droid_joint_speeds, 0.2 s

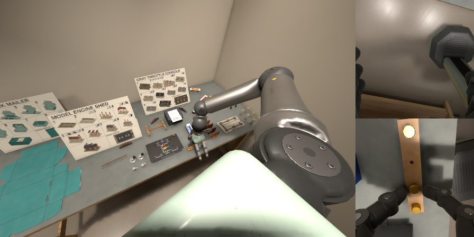R joints 88 67 -125 117 -58 -17 -34, 370 -357 39, 0 -2 -100, -99 17 0, 19, tips 0 -19 144, 23 101 130, 0 17 146, -23 101 130. L joints 12 146 -25 128 -48 38 -147, 318 483 384, 0 0 -100, 0 -100 0, 126, tips 0 76 145, 23 -74 147, 0 -74 147, -23 -74 147. Torso joints 863. Base. Head -34 49. Camera 118 -45 737, 54 -37 -75, -57 -82 0

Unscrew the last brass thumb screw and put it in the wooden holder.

[0.27, -0.02, 0.21, 0.13, -0.38, 0.23, 0.17, 0.81, 0.000, -0.011, 0.000, 0.000, 0.000, 0.000, 0.000, 0.014, 0.000, 0.000, 0.006, -0.004, -0.01, 0.00, 0.01, -0.01, 0.00, 0.00, 0.00, 0.00, 0.000, 0.000, 0.000, 0.000, 0.000, 0.000, 0.000, 0.000, 0.000, 0.000, 0.000, 0.000, 0.000, 0.000, 0.000, 0.00, 0.00, 0.00]
